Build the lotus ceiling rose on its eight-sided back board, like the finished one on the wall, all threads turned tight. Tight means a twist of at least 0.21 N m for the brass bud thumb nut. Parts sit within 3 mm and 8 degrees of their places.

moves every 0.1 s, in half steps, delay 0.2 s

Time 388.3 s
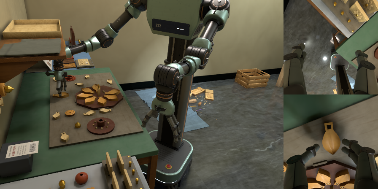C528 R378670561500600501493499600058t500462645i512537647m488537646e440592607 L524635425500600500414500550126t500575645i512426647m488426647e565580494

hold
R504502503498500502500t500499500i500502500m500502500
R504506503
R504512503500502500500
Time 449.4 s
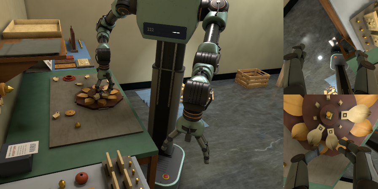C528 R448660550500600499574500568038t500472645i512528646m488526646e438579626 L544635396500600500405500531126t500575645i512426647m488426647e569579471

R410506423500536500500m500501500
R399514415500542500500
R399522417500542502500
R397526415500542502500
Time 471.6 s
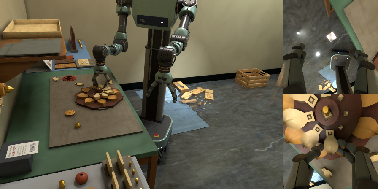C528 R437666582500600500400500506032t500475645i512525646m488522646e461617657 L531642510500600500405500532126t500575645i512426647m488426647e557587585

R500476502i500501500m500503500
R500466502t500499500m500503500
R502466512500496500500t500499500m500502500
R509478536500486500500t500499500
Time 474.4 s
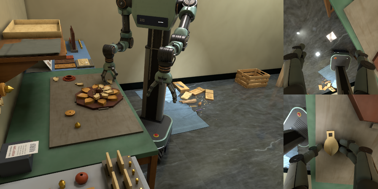C528 R445675624500600501414501449045t500468645i512531646m488531646e470621699 L531642510500600500405500532126t500575645i512426647m488426647e557587585

Rt500512500i500489500m500488500
Rt500512500i500489500m500488500
Rt500502500i500499500m500499500
Rt500507497i500496498m500496498
R500498502t500512495i500492497m500492497
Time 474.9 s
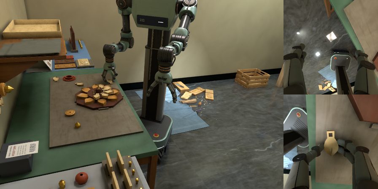C528 R445675624500600500414500449032t500475646i512524647m488524647e471621700 L531642510500600500405500532126t500575645i512426647m488426647e557587585

R498486500t500514494i500490496m500489496
R497474495t500515495i500488497m500487497
R489464474500496500500m500487496
R481458451500494500500
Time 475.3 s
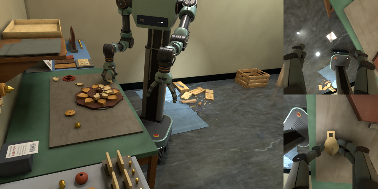C528 R445673624500600500414500449030t500477645i512524646m488524646e470621700 L531642510500600500405500532126t500575645i512426647m488426647e557587585

R468456427500490500500
R460454410500488500500
R458456399500486500500
R458462399500486500500
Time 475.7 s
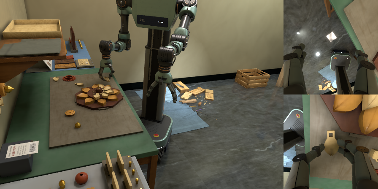C528 R440665612500600500417500444030t500476645i512524646m488523646e465622689 L531642510500600500405500532126t500575645i512426647m488426647e557587585

R457472401500486500500
R459482403498488500500
R463494416498488502500
R471502433498490502500
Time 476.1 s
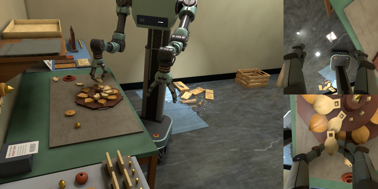C528 R430658589500600500424500436030t500476645i512524646m488523646e456619665 L531642510500600500405500532126t500575645i512426647m488426647e557587585

R483510459
R494514485498498500500
R498514498
R500510502
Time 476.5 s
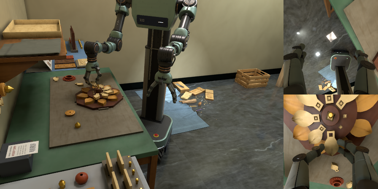C528 R425660577500600500427500431030t500476645i512524646m488523646e451613652 L531642509500600500405500532126t500575645i512426647m488426647e557587585

R500506502
hold
hold
R502498502
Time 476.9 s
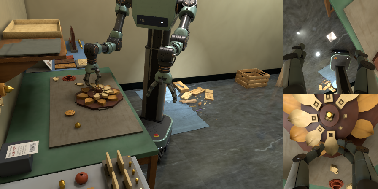C528 R425662577500600499428500431030t500476645i512524646m488523646e450613652 L531642510500600500405500532126t500575645i512426647m488426647e557587585

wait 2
R502498500500498500500
R504498499502496500500
R504502499
R502506500
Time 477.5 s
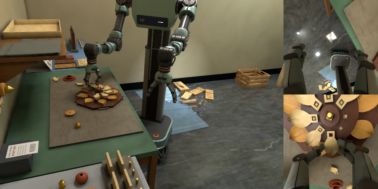C528 R425662576500600500428500430030t500476645i512524646m488523646e451613652 L531642510500600500405500532126t500575645i512426647m488426647e557587585

R502508500
R502508502
R500506502
R500508502
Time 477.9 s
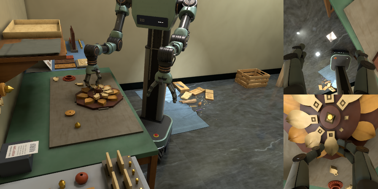C528 R425664576500600500429500430030t500476645i512524646m488523646e451613651 L531642510500600500405500532126t500575645i512426647m488426647e557587585

R500510502
R502510502
hold
hold
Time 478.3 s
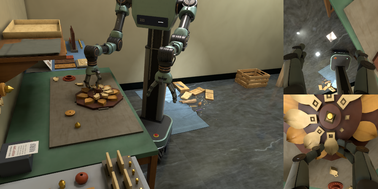C528 R425665576500600500429500430030t500476645i512524646m488523646e451613651 L531642510500600500405500532126t500575645i512426647m488426647e557587585

hold
R502488502
R502476502
R500480500
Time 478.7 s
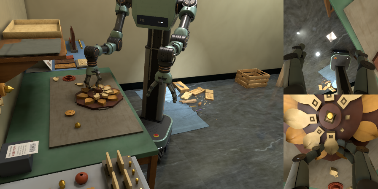C528 R425665576500600500429500430030t500476645i512524646m488523646e451613651 L531642510500600500405500532126t500575645i512426647m488426647e557587585

hold
hold
hold
hold
hold
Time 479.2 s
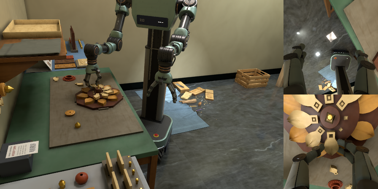C528 R425663576500600500429500430030t500476645i512524646m488523646e451613651 L531642510500600500405500532126t500575645i512426647m488426647e557587585

hold
R502496502502500502500
R502494502503500505500
R502492502507500507500
R500492502511500510500
R500498500510498512500
R502504500510498512500
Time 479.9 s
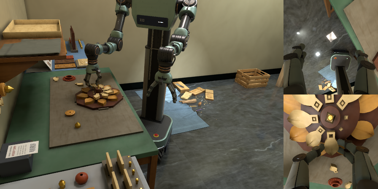C528 R425662576497600503429500430030t500476645i512524646m488523646e452612650 L531642510500600500405500532126t500575645i512426647m488426647e557587585

R502504502509500509500
R502502502505500505500
R499500504502500502500
hold
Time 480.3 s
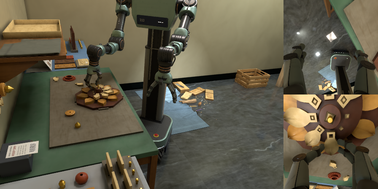C528 R425662576489599511429500429030t500476645i512524646m488523646e455611646 L531642510500600500405500532126t500575645i512426647m488426647e557587585

hold
hold
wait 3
R500500502
R500504502502500500500
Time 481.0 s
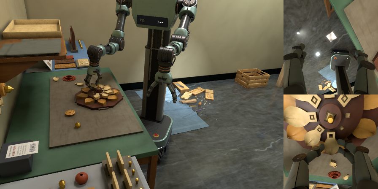C528 R425663576488599512429500429030t500476645i512524646m488523646e456611646 L531642510500600500405500532126t500575645i512426647m488426647e557587585

R502506502
R502506502
R502508502
R500508502
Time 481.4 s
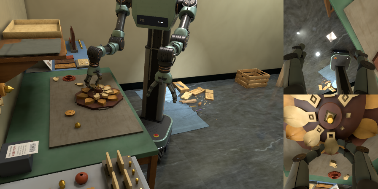C528 R425664576488598513429500429030t500476645i512524646m488523646e456610645 L531642510500600500405500532126t500575645i512426647m488426647e557587585

R500508502
R500508502
R502510502
hold
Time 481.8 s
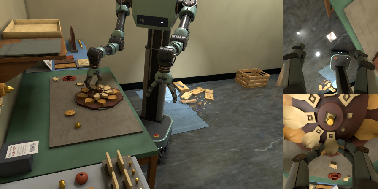C528 R425665576488598512429500429030t500476645i512523646m488523646e456611645 L531642510500600500405500532126t500575645i512426647m488426647e557587585

R502508502
hold
hold
R501496504
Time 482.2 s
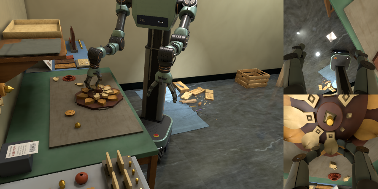C528 R425666576487599512429499429030t500476645i512523645m488523646e456611645 L531642510500600500405500532126t500575645i512426647m488426647e557587585

R501488504
R500488502
hold
R502494502
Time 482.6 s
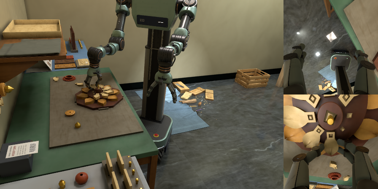C528 R425665576488598513429500429030t500476645i512523646m488523646e456611645 L531642509500600500405500532126t500575645i512426647m488426647e557587585

hold
hold
hold
hold
hold
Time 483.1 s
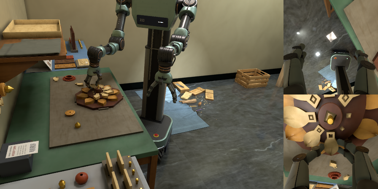C528 R425664576488598513429500429030t500476645i512523646m488523646e456610645 L531642510500600500405500532126t500575645i512426647m488426647e557587585

R500496502
hold
R500500502
R500504502
R500506502
R502506502
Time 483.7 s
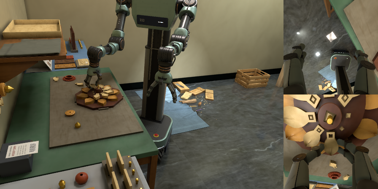C528 R425664576488598513429500429030t500476645i512523646m488523646e456610645 L531642510500600500405500532126t500575645i512426647m488426647e557587585

R502508502
R502508502
R501508504
hold
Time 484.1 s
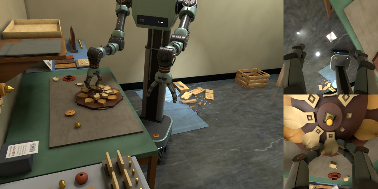C528 R425665576488598512429500429030t500476645i512523646m488523646e456610645 L531642510500600500405500532126t500575645i512426647m488426647e557587585

hold
R502498502
R501488504
R502488502
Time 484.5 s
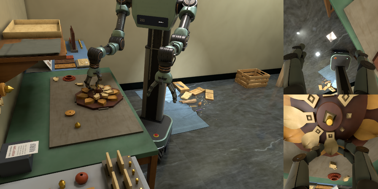C528 R425666576488599512429499429030t500476645i512523646m488523646e456611645 L531642510500600500405500532126t500575645i512426647m488426647e557587585

R500492502
hold
Rm500489497
hold
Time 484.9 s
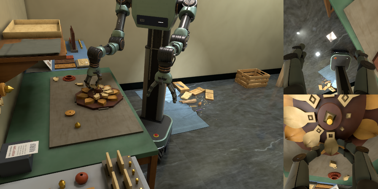C528 R425664576488598513429500429030t500476645i512523646m488523646e456611645 L531642509500600500405500532126t500575645i512426647m488426647e557587585

hold
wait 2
R502494502
hold
R502500502
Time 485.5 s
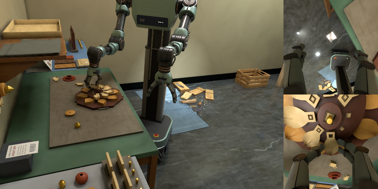C528 R425664576488598513429500429030t500476645i512523646m488523646e455610645 L531642510500600500405500532126t500575645i512426647m488426647e557587585

R502506502
R502506502
R500506502498500500500
R500508502
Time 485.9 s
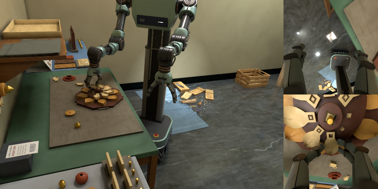C528 R425665576488598513429501429030t500476645i512523646m488523646e456610645 L531642510500600500405500532126t500575645i512426647m488426647e557587585

R500508502
hold
R501506504
hold
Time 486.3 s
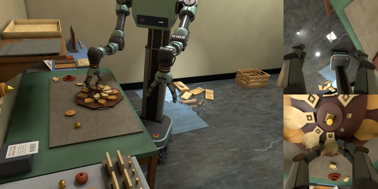C528 R425666576488599511429499429030t500476645i512523646m488523646e456611645 L531642510500600500405500532126t500575645i512426647m488426647e557587585

hold
R502496502502500498500
R502488502
R500486502502500498500
hold
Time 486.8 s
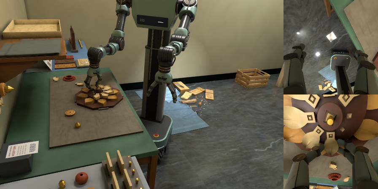C528 R425665576488599512429500429030t500476645i512523646m488523646e456611646 L531642510500600500405500532126t500575645i512426647m488426647e557587585

hold
hold
hold
hold
hold
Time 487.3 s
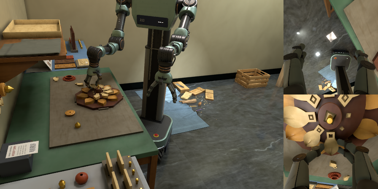C528 R425664576489599513429501429030t500476645i512523646m488523646e455610645 L531642510500600500405500532126t500575645i512426647m488426647e557587585

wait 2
R502502502500500502500
R502504502
R502504502
R500504502
R500504502
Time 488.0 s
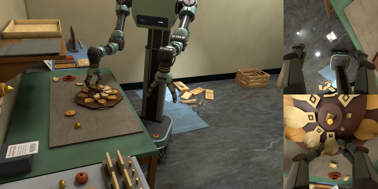C528 R425665576488598513429501429030t500476645i512523646m488523646e456610645 L531642510500600500405500532126t500575645i512426647m488426647e557587585

R500504502
hold
hold
hold
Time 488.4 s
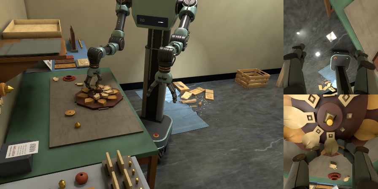C528 R425665576488599512429500429030t500476645i512523646m488523646e456610645 L531642510500600500405500532126t500575645i512426647m488426647e557587585

Rt500508498i500494499m500495499
R499502504500502500500t500501500i500500501m500499500
Rt500499500i500502500m500502500
R500500502500500500500t500498500i500503500m500503500
R500492502t500497500i500504500m500504500
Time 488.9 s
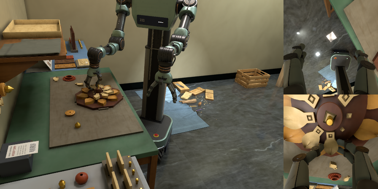C528 R425665576488599512429500430032t500474646i512523646m488523646e456611645 L531642510500600500405500532126t500575645i512426647m488426647e557587585

R500482502
R499470504
R495464505
R473474518500504500500i500501500m500501500
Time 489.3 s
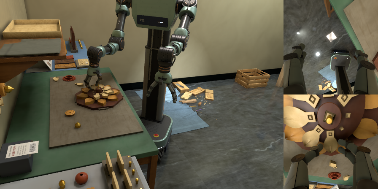C528 R425663576488599512429500430038t500471646i512527646m488527646e456611645 L531642510500600500405500532126t500575645i512426647m488426647e557587585

R449490533498508498500
R418506549497512495500i500501501
R396516562495516495500
R387522569495518495500
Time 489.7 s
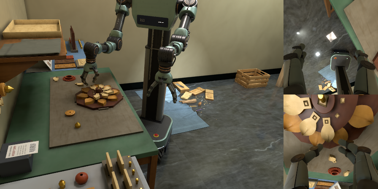C528 R417659581489599511426500433040t500471646i512527646m488528646e451611648 L532642510500600500405500532126t500575645i512426647m488426647e557587585

R385524573495518495500
R383522572493518495500
R387518569492518497500
R387514569494518497500
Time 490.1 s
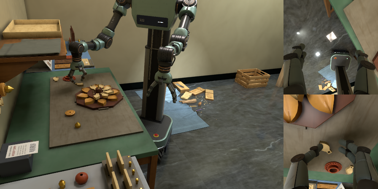C528 R395664593494599509419500442040t500471646i512528647m488528646e431610661 L531642510500600500405500532126t500575645i512426647m488426647e557587585

R385512571494518497500
R385510569492518497500
R389508569492518497500
R405504561494516499500
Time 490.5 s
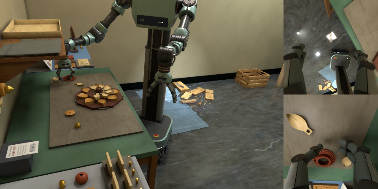C528 R367668610498600505411501455040t500471646i512528647m488528646e415603672 L531642510500600500405500532126t500575645i512426647m488426647e557587585

R422504550496512499500
R453502530496508501500
R480502513
R497502506
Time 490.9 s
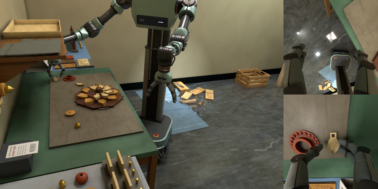C528 R348670621500600501407501464040t500471646i512528647m488528646e405594674 L531642510500600500405500532126t500575645i512426647m488426647e557587585

hold
R504498501
hold
hold
hold
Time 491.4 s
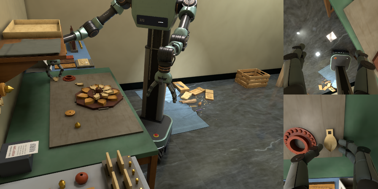C528 R345671622500600500406500466040t500471646i512528647m488528646e404593674 L531642510500600500405500532126t500575645i512426647m488426647e557587585

hold
hold
R506496501
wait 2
R504496503
hold
